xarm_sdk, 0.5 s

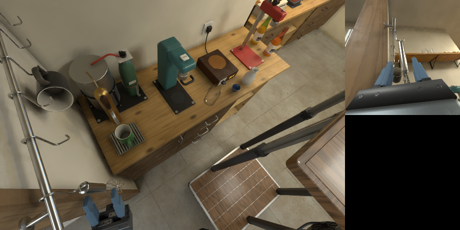R 751 -445 1314, -19 -59 79, -95 30 0, 50. Camera 626 -390 1749, -29 -32 -90, -83 55 8
arm.set_servo_cartesian([751.4, -445.4, 1314.4, -0.3, -38.2, 72.5])
arm.set_gripper_position(449)

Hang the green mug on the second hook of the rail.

arm.set_servo_cartesian([741.0, -396.5, 1317.3, 3.7, -44.3, 68.9])
